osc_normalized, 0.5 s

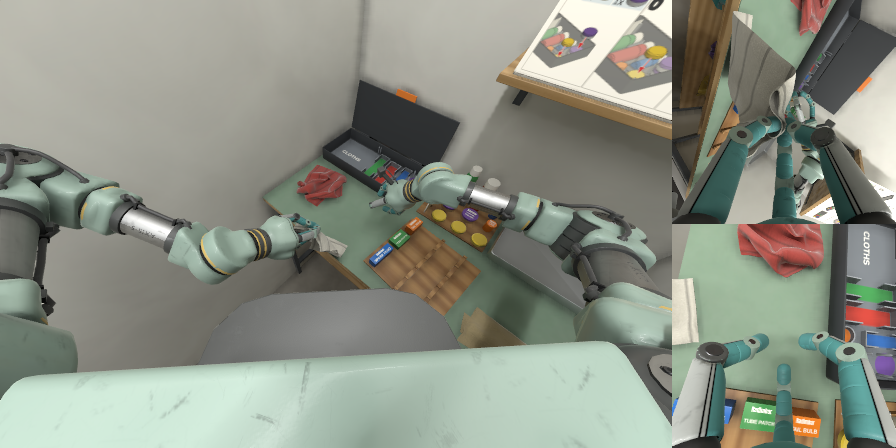R 564 -171 905, 45 35 -82, 42 -89 -15, 40, tips 0 -28 146, 24 14 147, -24 14 147. L 410 38 1006, 56 -61 -57, 83 38 41, 0, tips 0 5 148, 8 -7 149, -6 -3 148. Base. Head -3 56. Camera 97 -4 1492, 55 -3 -83, -5 -100 0

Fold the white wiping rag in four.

[0.000, 0.000, 0.000, 0.000, 0.000, 0.000, 0.43, 0.000, 0.000, 0.000, 0.000, 0.000, 0.000, 0.000, 0.000, 0.000, -0.065, -0.017, -0.008, 0.000, 0.000, 0.000, 0.34, 0.000, 0.000, 0.000, 0.000, 0.000, 0.000, 0.000, 0.000, 0.000, 0.000, 0.000, 0.000, 0.000, 0.000]
